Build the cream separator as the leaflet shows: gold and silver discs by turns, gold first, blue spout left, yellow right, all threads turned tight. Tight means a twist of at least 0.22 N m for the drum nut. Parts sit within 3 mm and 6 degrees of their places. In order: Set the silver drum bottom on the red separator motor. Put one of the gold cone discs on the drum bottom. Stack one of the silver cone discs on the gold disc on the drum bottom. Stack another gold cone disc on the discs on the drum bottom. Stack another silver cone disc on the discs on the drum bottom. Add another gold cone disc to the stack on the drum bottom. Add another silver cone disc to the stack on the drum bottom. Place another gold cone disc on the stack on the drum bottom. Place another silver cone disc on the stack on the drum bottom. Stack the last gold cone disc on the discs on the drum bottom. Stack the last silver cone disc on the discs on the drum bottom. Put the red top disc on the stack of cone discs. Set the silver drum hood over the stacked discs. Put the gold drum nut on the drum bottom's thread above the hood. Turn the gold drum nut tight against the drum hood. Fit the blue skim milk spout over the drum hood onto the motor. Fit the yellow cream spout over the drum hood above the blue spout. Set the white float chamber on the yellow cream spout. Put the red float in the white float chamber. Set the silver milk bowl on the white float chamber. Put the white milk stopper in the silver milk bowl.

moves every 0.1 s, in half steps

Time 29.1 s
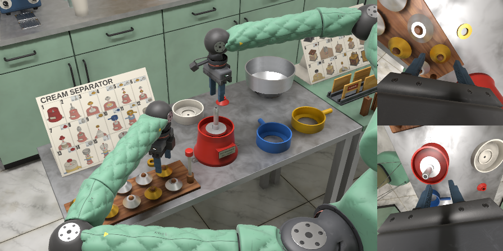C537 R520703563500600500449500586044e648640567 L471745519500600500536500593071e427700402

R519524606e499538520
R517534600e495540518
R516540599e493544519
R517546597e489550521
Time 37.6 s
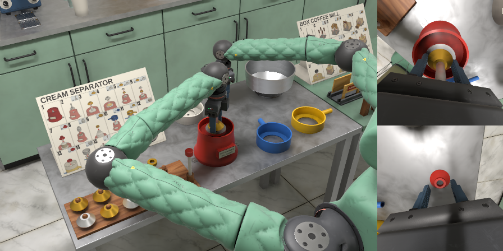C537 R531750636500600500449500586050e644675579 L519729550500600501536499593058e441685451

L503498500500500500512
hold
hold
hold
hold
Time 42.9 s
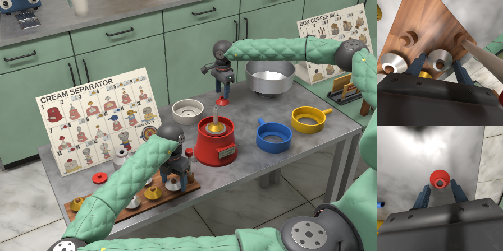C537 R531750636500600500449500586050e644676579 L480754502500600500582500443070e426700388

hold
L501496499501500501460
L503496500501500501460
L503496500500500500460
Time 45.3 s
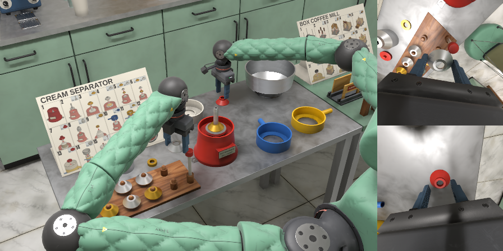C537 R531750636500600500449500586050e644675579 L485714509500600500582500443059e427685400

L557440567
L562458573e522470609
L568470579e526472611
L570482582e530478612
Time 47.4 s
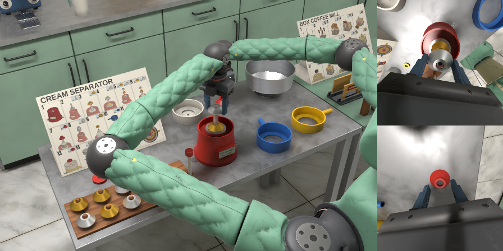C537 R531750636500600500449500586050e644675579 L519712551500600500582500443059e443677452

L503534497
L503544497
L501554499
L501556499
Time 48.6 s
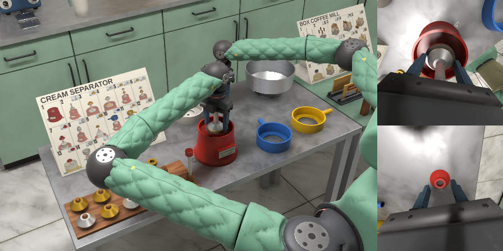C537 R531750636500600500449500586050e644674579 L519729551500600500582500443070e441685452

hold
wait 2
L501486499
L499474496
L487466482500498500500e495486486
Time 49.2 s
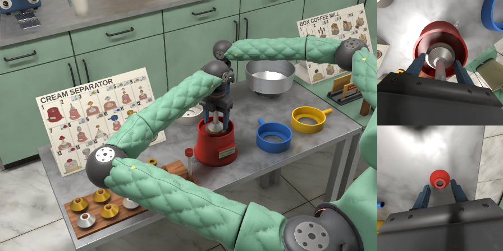C537 R531750636500600500449500586050e644674579 L518726550500600500582500443070e441685451

L469462466
L451464445500496500500
L435468430500496500500
L427474421500494500500
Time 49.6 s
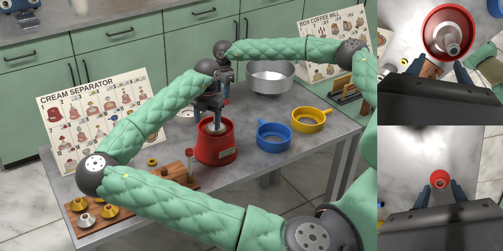C537 R531750636500600500449500586050e644675579 L509720540500600500584500445070e436682438

L425478419500492500500
L427482421499492501500e473508406
L425482422499492501500e477506405
L425486419499492501500e480512403
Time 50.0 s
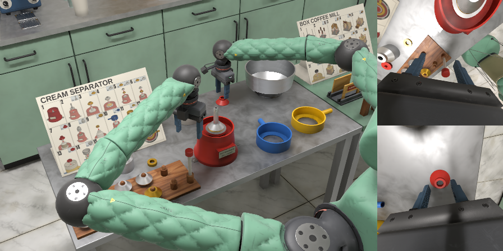C537 R531750636500600500449500586050e644675579 L492716523500600501587500450070e430683416

L425492419499492501500e484520404
L425502419500492500500e490522405
L424512421500494500500
L429532424499494501500
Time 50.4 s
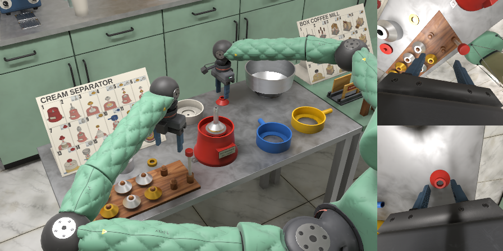C537 R531750636500600500449500586050e644675579 L476717506500600501589500455070e427687392

L436550431499492501500
L451572445499492501500
L463584458500494500500
L477586475500496500500e503524468
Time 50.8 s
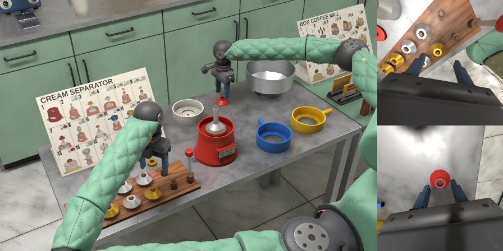C537 R531750636500600500449500586050e644675579 L464732494500600500591500459070e427695375

L490574485
L500550494
L503534497500498500500
L501514499
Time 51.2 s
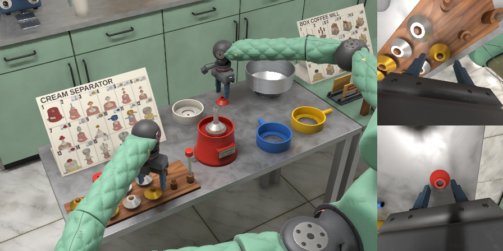C537 R531750636500600500449500586050e644675579 L463744493500600500592500461070e428697371

L501502499
hold
hold
L501504501
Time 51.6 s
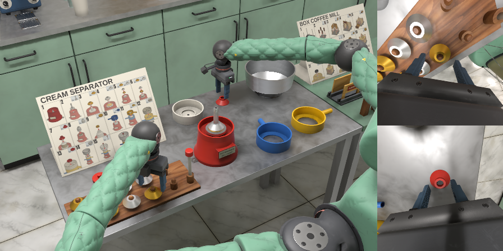C537 R531750636500600500449500586050e644675579 L462745493500600500592500461070e428698371

L501514501
L503528500
L503536500
L503532500
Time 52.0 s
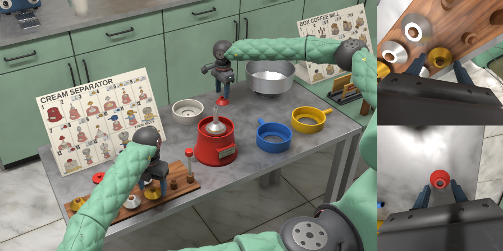C537 R531750636500600500449500586050e644675579 L462752493500600500592500461070e428699371

L503518500
L503506500
L501500499
hold
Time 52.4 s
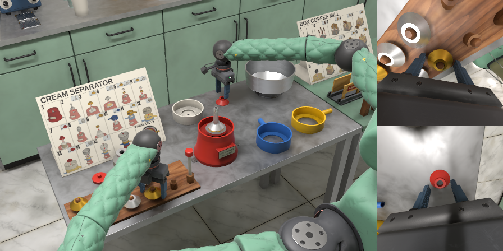C537 R531750636500600500449500586050e644675579 L462754493500600500592500461070e428700371

L501496499500502500460
L503496500500502500460
L503496500500500500460
L504498499501500501490
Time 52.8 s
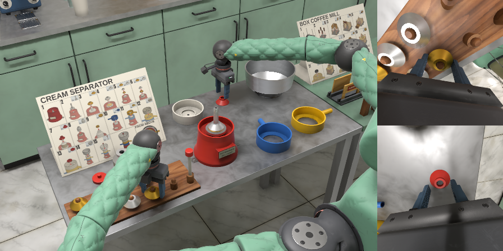C537 R531750636500600500449500586050e644675579 L462754493500600500592500460058e428700371

L503496497501500501490
L501498499499500501490
hold
L503498500500500500500
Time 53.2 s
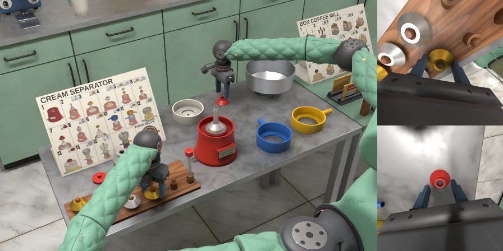C537 R531750636500600500449500586050e644675579 L462754493500600500592500460058e428700372

hold
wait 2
L501486499
L503474500
L503450500
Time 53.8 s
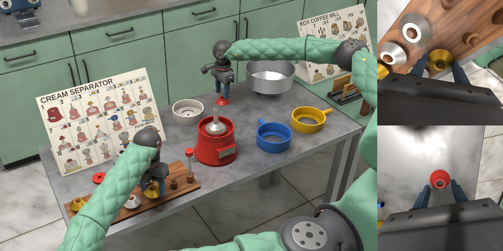C537 R531750636500600500449500586050e644675579 L462752493500600500592500460058e428700371

L506430500
L512410508e497474527
L520400517e496468544
L529396530e495468561
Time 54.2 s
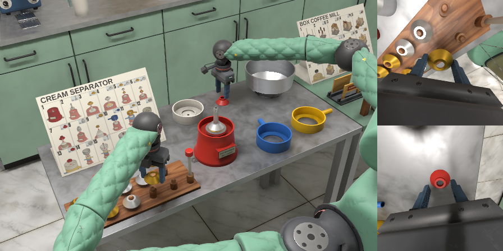C537 R531750636500600500449500586050e644675579 L464735495500600500592501460058e427695375

L539406538e496470573
L551414548e497470586
L558424556e500468596
L565436560e504470604
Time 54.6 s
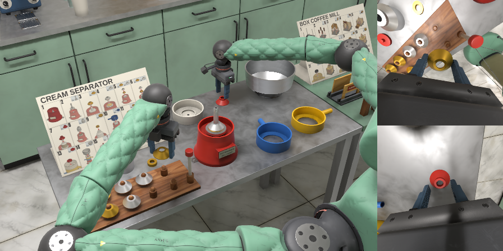C537 R531750636500600500449500586050e644675579 L474717504500600500592500460058e427688390

L568444568e508468608
L573454569e513470611
L574462571e518474610
L575468572e521478607
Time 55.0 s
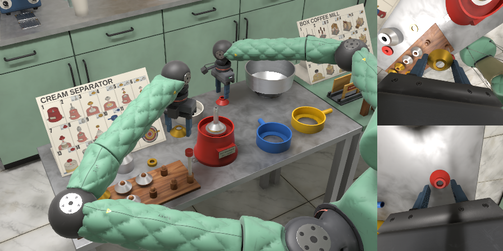C537 R531750636500600500449500586050e644675579 L488708519500600500592500460058e429680411

L578472575e526476611
L577476574
L578480575
L577486574
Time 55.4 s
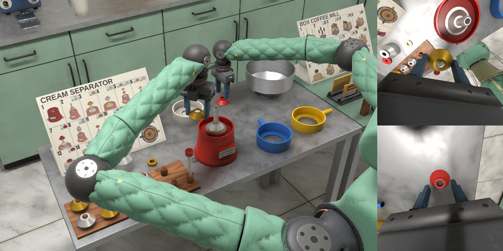C537 R531750636500600500449500586050e644675579 L504703535500600500592500460058e436675433

L575496572
L566510562e538500587
L551520548e530506567
L530522527e518512541
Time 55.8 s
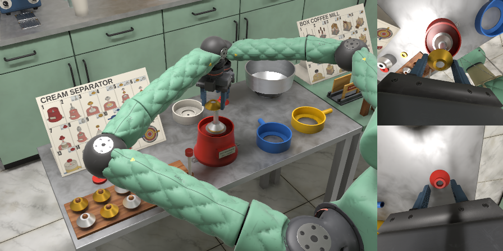C537 R531750636500600500449500586050e644675579 L517705549499600500592500460058e443673450

L515522511
L504512502
L501502499
hold
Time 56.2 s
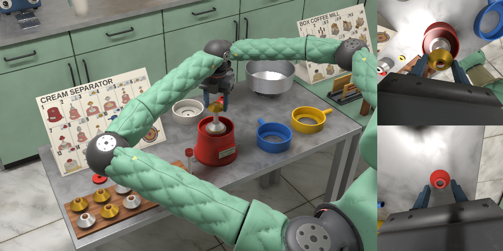C537 R531750636500600500449500586050e644675579 L519708551500600500592500460058e444674452

hold
L503506500
L503516500
L503524497
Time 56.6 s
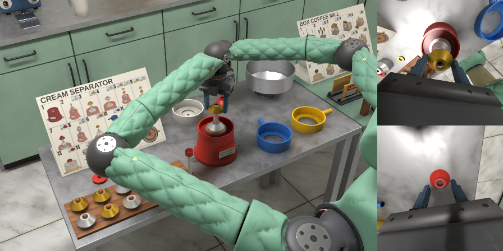C537 R532750636500600500449500586050e644675579 L519711551500600500592500460058e443675452

L503526497
L503534497
L501542499
L501550499
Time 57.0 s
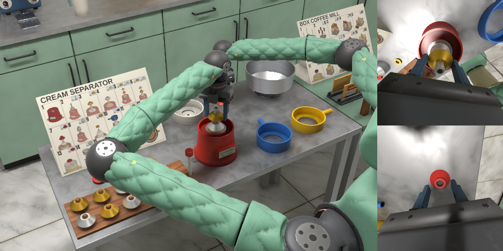C537 R531750636500600500449500586050e644675579 L519719551500600500592500460058e442679452

L501552499
L501544499
L503524500
L504508499
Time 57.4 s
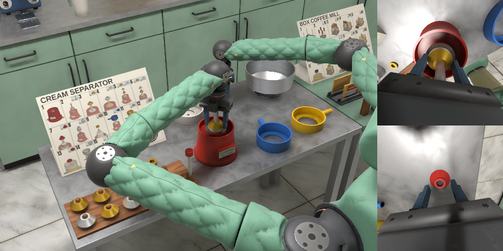C537 R531750636500600500449500586050e644675579 L519728551500600500592500460058e442684452

hold
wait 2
L501498499500500500512
hold
hold
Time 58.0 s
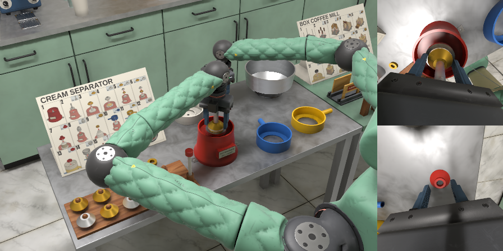C537 R531750636500600500449500586050e644675579 L519728551500600500592500460070e442684452

hold
hold
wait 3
L501484499
L501470499e505486506
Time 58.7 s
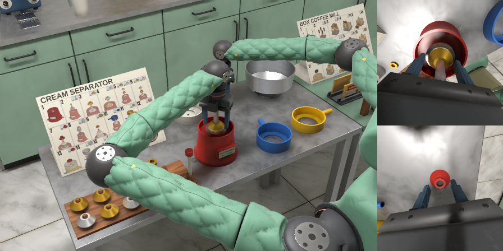C537 R531750636500600500449500586050e644675579 L519726551500600500592500460070e442684452

L500446497
L496426493
L481414485
L463420474
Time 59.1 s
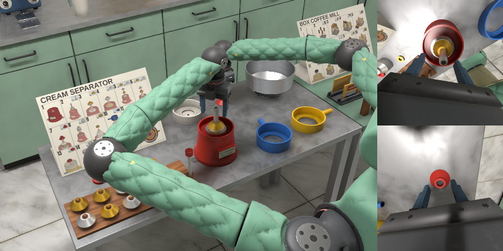C537 R532750636500600500449500586050e644675579 L516712549500600500592500460070e442677449

L440444460
L422472449
L414506446e466520423
L410526444
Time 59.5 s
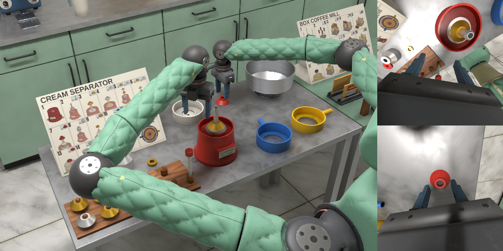C537 R531750636500600500449500586050e644675579 L499708538500600501592500460070e436677435

L411542443
L418550444
L421554447
L419556449e482538425
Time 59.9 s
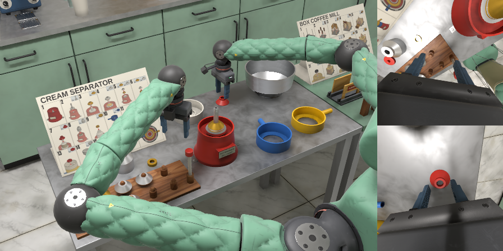C537 R531750636500600500449500586050e644675579 L481720527500600500592500460070e429685415

L422558449e486532427
L422558449
L422562449
L428562452
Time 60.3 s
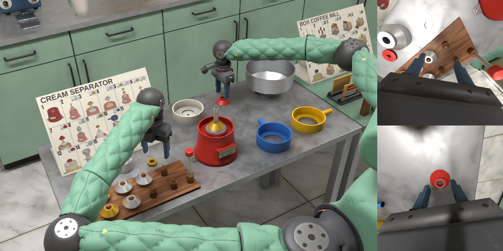C537 R531750636500600500449500586050e644675579 L463733516500600500592500460070e427691398

L436560458
L448554466
L469540477
L488526489
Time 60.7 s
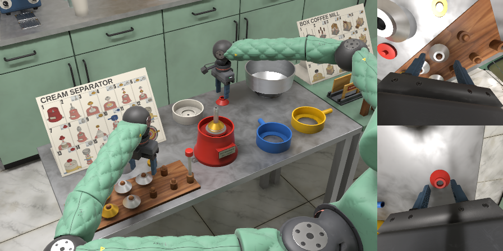C537 R531750636500600500449500586050e644675579 L454744510500600500592500460070e426697387

L497512497
hold
hold
hold
L503504500
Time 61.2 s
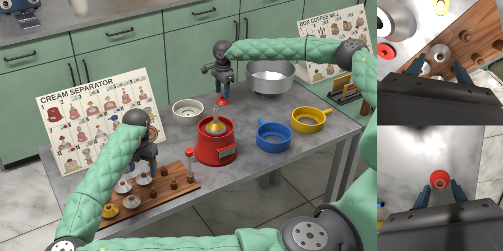C537 R531750636500600500449500586050e644675579 L453745510500600500592500460070e426697386

L503514500
L503528500e499506511
L503536500
L503528500
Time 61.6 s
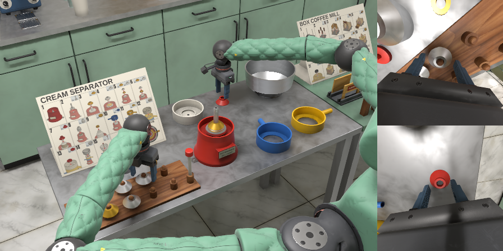C537 R531750636500600500449500586050e644675579 L453752510500600500592500460070e426698386

L501520499
L501506499
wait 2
L503496500500500500460
L503496500500500500460
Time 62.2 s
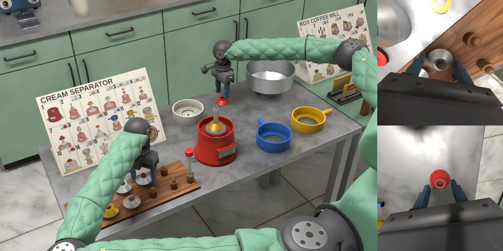C537 R531750636500600500449500586050e644675579 L453754510500600500592500460070e426699386

L503496500500500500460
hold
L501496499500500500490
L501496499500500500490
L501498499500500500490
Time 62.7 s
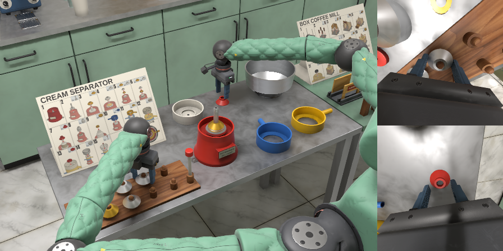C537 R531750636500600500449500586050e644675579 L453754510500600500592500460058e426699386

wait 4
L503486500
L504472499
L506446500
L511426503
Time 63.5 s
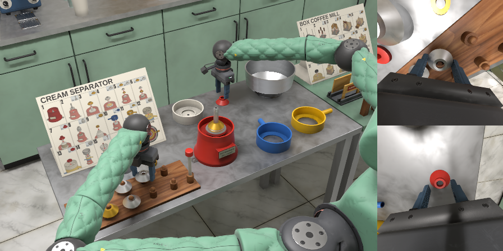C537 R531750636500600500449500586050e644675579 L453749510500600500592500460058e426698386

L522406513e501472537
L537402521e500470545
L554404530e502470562
L563416538e504470574
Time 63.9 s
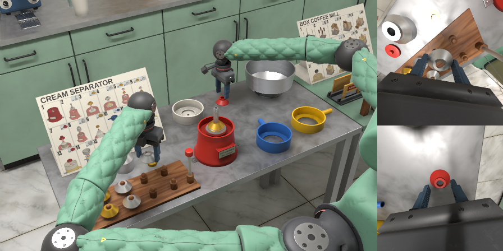C537 R532750636500600500449500586050e644675579 L460730514500600500592500460058e427692394

L574424544e507470583
L581432549e510470590
L585442550e514472594
L588448550e517472594
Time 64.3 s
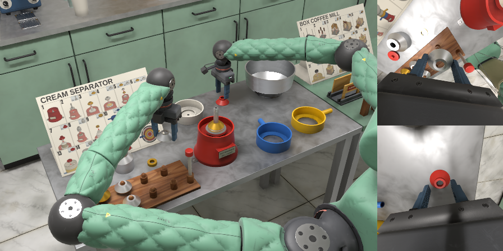C537 R531750636500600500449500586050e644675579 L476716524500600500592500460058e429684410

L592454552e521472596
L593456553
L592462555
L592466555
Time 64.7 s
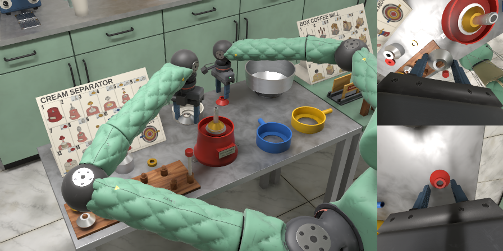C537 R531750636500600500449500586050e644675579 L495707536500600500592500460058e434678429

L595472555
L593480553e540480593
L582496547
L565510536
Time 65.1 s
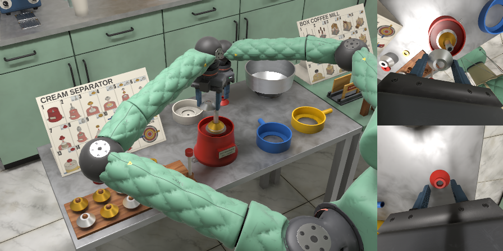C537 R531750636500600500449500586050e644674579 L514704547500600500592500460058e441672447

L538522522
L518520508
L504512499
hold
